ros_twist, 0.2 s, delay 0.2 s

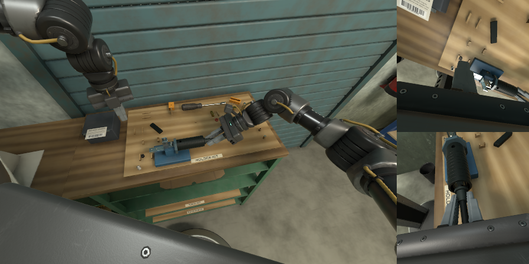R 491 65 67, -36 74 -57, 90 44 0, 17. L 428 358 192, 0 0 -100, 63 -78 0, 0. Base. Head 14 52. Camera 123 18 592, 60 15 -79, 24 -97 0

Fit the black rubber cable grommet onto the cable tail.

right_twist: {linear: {x: -0.006, y: 0.006, z: 0.000}, angular: {x: 0.00, y: 0.00, z: 0.00}}
right_gripper: {position: 0.000}
left_twist: {linear: {x: 0.000, y: 0.000, z: 0.000}, angular: {x: 0.00, y: 0.00, z: 0.00}}
left_gripper: {position: 0.000}
cmd_vel: {linear: {x: 0.000, y: 0.000}, angular: {z: 0.00}}
head: {pan: 0.00, tilt: 0.00}
